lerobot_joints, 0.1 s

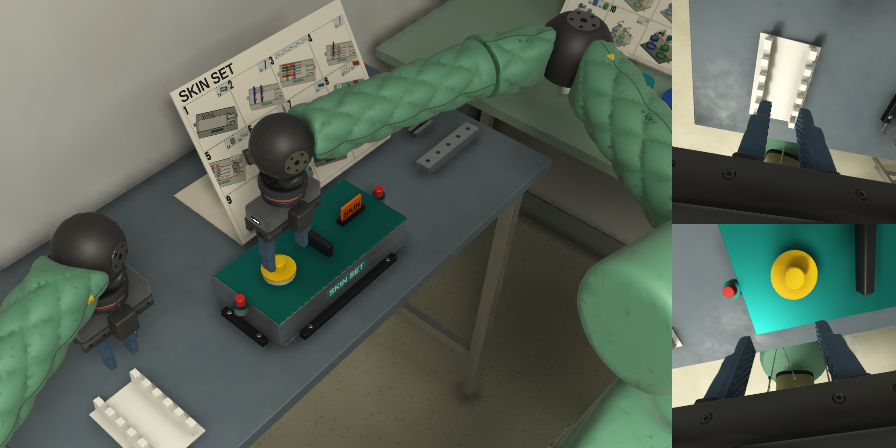R joints 96 26 -91 111 95 -89 74, 661 53 171, 1 0 -100, 20 -98 0, 60. L joints 93 66 -89 121 -87 93 -114, 647 339 161, 0 0 -100, 19 -98 0, 26. Torso joints 643. Camera -65 519 1099, 56 -43 -71, -60 -80 1
{"right_j1.pos": 95.9, "right_j2.pos": 25.9, "right_j3.pos": -90.7, "right_j4.pos": 111.2, "right_j5.pos": 94.7, "right_j6.pos": -89.3, "right_j7.pos": 74.0, "right_grip.pos": 55, "left_j1.pos": 93.2, "left_j2.pos": 66.4, "left_j3.pos": -88.6, "left_j4.pos": 121.4, "left_j5.pos": -87.0, "left_j6.pos": 93.0, "left_j7.pos": -114.0, "left_grip.pos": 23, "t1.pos": 642.8}

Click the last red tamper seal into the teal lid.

{"right_j1.pos": 97.0, "right_j2.pos": 31.5, "right_j3.pos": -89.2, "right_j4.pos": 116.1, "right_j5.pos": 96.7, "right_j6.pos": -91.1, "right_j7.pos": 73.4, "right_grip.pos": 55, "left_j1.pos": 93.2, "left_j2.pos": 66.5, "left_j3.pos": -88.6, "left_j4.pos": 121.3, "left_j5.pos": -87.1, "left_j6.pos": 92.9, "left_j7.pos": -114.1, "left_grip.pos": 23, "t1.pos": 644.1}
